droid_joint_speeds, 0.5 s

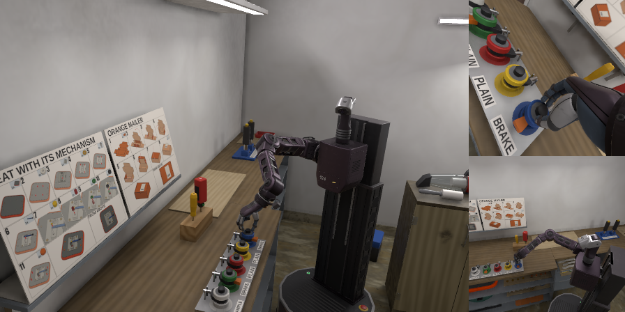R joints 105 6 -122 74 76 -70 103, 614 -11 83, 0 1 -100, 87 -49 -1, 26, tips 12 20 105, 20 58 105, 5 58 105, -8 34 50, -18 35 45. Torso joints 556. Base. Camera 1501 921 817, -62 -72 -32, -77 64 4

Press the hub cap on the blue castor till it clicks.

[0.05, 0.01, 0.03, 0.02, 0.03, -0.04, -0.03, 0.84, 0.000, 0.014, 0.000, 0.000, -0.014, 0.000, 0.000, -0.014, 0.000, 0.000, -0.001, 0.008, 0.002, -0.003, 0.007, 0.000, 0.000, 0.000, 0.000]
